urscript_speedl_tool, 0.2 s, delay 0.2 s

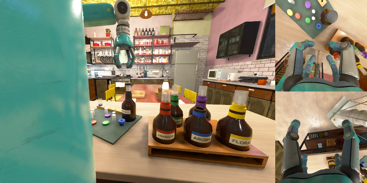R 350 -9 -229, 0 100 0, -51 0 86, 126, tips 0 -73 123, 72 0 123, 0 72 123, -72 0 123. L -63 -33 445, 1 100 0, 42 0 91, 49, tips 0 32 123, 31 0 123, 0 -31 123, -31 0 123. Base. Head 59 12. Camera 295, 0 20 98, 100 0 0

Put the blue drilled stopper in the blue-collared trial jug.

speedl(in_tool([0.000, 0.000, 0.000, 0.00, 0.00, 0.00]), a=5) # right
rq_move(0) # right
set_thumb([0.000, 0.000, 0.000]) # right
set_index([0.000, 0.000, 0.000]) # right
set_middle([0.000, 0.000, 0.000]) # right
set_ring([0.000, 0.000, 0.000]) # right
speedl(in_tool([0.032, 0.010, 0.228, -0.02, 0.05, -0.70]), a=5) # left
rq_move(156) # left
set_thumb([0.000, 0.000, 0.000]) # left
set_index([0.000, 0.000, 0.000]) # left
set_middle([0.000, 0.000, 0.000]) # left
set_ring([0.000, 0.000, 0.000]) # left
set_base([0.000, 0.000, 0.00])
set_head([0.00, 0.00])
